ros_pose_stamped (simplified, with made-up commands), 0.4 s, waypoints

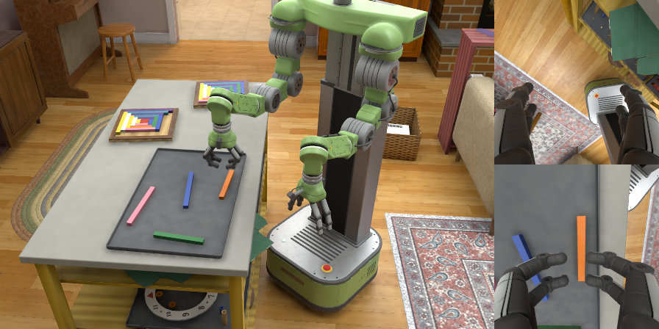R 520 -94 886, 0 -1 -100, -56 83 -1, 24, tips 18 -20 131, 18 20 131, -18 20 130, -18 -20 130. L 473 257 833, 0 0 -100, -19 -98 -1, 126, tips 18 74 147, 18 -74 147, -18 -74 147, -18 74 147. Base. Camera 1422 966 1848, -57 -59 -57, -71 70 -2
right_pose: {position: {x: 0.5200, y: -0.0936, z: 0.8858}, orientation: {x: 0.293, y: -0.956, z: 0.006, w: 0.002}}
right_gripper: {position: 0.0238}
right_thumb: {thumb_x: 0.0184, thumb_y: -0.0199, thumb_z: 0.1306}
right_index: {index_x: 0.0184, index_y: 0.0199, index_z: 0.1306}
right_middle: {middle_x: -0.0184, middle_y: 0.0198, middle_z: 0.1303}
right_ring: {ring_x: -0.0184, ring_y: -0.0197, ring_z: 0.1302}
left_pose: {position: {x: 0.4727, y: 0.2569, z: 0.8328}, orientation: {x: -0.995, y: 0.096, z: -0.001, w: 0.002}}
left_gripper: {position: 0.1261}
left_thumb: {thumb_x: 0.0184, thumb_y: 0.0740, thumb_z: 0.1466}
left_index: {index_x: 0.0184, index_y: -0.0741, index_z: 0.1465}
left_middle: {middle_x: -0.0184, middle_y: -0.0741, middle_z: 0.1465}
left_ring: {ring_x: -0.0184, ring_y: 0.0741, ring_z: 0.1465}
base: {forward: 0.0000, left: 0.0000, turn_left: 0.000}

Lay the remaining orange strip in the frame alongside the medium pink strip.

right_pose: {position: {x: 0.5193, y: -0.0806, z: 0.8859}, orientation: {x: 0.291, y: -0.957, z: -0.001, w: 0.000}}
right_index: {index_x: 0.0184, index_y: 0.0196, index_z: 0.1308}
right_middle: {middle_x: -0.0184, middle_y: 0.0197, middle_z: 0.1302}
right_ring: {ring_x: -0.0184, ring_y: -0.0198, ring_z: 0.1302}
left_pose: {position: {x: 0.4727, y: 0.2566, z: 0.8329}, orientation: {x: -0.995, y: 0.096, z: -0.001, w: 0.003}}
base: {forward: 0.0000, left: -0.0001, turn_left: 0.000}
